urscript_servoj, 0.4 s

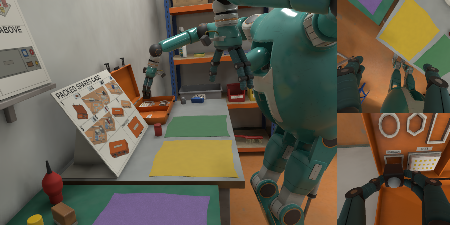R joints 72 80 -69 80 83 -60 -54, 569 -482 78, 30 -8 -95, 26 96 0, 36, tips 0 -26 145, 12 27 146, -12 27 146. L joints 83 86 -47 126 -72 99 -8, 356 269 250, -1 0 -100, 33 -94 0, 126, tips 0 75 145, 12 -74 147, -12 -74 147. Torso joints 465. Base. Camera 601 974 400, -9 -95 -30, -99 13 -9
servoj([1.2521, 1.4027, -1.2105, 1.4045, 1.4532, -1.0538, -0.9495]) # right
rq_move(182) # right
set_thumb([0.000, -0.026, 0.145]) # right
set_index([0.012, 0.027, 0.146]) # right
set_middle([-0.012, 0.027, 0.146]) # right
servoj([1.4433, 1.5008, -0.8226, 2.2027, -1.2594, 1.7305, -0.1355]) # left
rq_move(0) # left
set_thumb([0.000, 0.075, 0.145]) # left
set_index([0.012, -0.074, 0.147]) # left
set_middle([-0.012, -0.074, 0.147]) # left
set_torso([0.465])
set_base([0.000, 0.000, 0.0000])

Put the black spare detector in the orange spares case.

servoj([1.2147, 1.3738, -1.2185, 1.3933, 1.4250, -1.0106, -0.9306]) # right
rq_move(213) # right
set_thumb([0.000, -0.006, 0.138]) # right
set_index([0.012, 0.010, 0.141]) # right
set_middle([-0.012, 0.010, 0.141]) # right
